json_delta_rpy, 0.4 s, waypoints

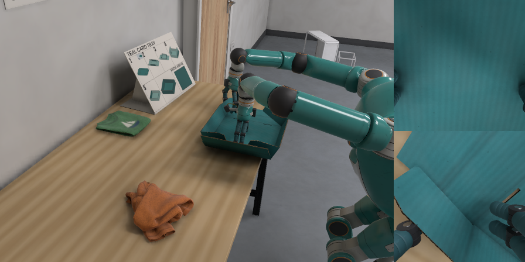R 661 -213 843, 9 0 -100, -67 74 -6, 65, tips 0 -42 146, 12 41 146, -12 40 146. L 559 4 817, 0 0 -100, -3 -100 0, 126, tips 0 75 145, 12 -74 147, -12 -73 146. Base. Camera 383 1286 1548, 24 -84 -48, -96 -29 3

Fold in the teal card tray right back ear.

{"right": {"position": {"x": -21.8, "y": 15.8, "z": 13.4}, "rotation": {"roll": 0.7, "pitch": 2.2, "yaw": -11.5}, "grip": 0.51, "thumb": {"thumb_x": 0.0, "thumb_y": 0.1, "thumb_z": 0.0}, "index": {"index_x": 0.0, "index_y": -0.8, "index_z": 0.2}, "middle": {"middle_x": 0.0, "middle_y": 0.9, "middle_z": 0.1}}, "left": {"position": {"x": -0.1, "y": 0.8, "z": -4.6}, "rotation": {"roll": 0.0, "pitch": 0.2, "yaw": 0.6}, "grip": 0.93, "thumb": {"thumb_x": 0.0, "thumb_y": -2.8, "thumb_z": 0.3}, "index": {"index_x": 0.0, "index_y": 3.7, "index_z": 1.6}, "middle": {"middle_x": 0.0, "middle_y": 0.9, "middle_z": 1.8}}, "base": {"forward": -0.5, "left": 0.0, "turn_left": 0.0}}
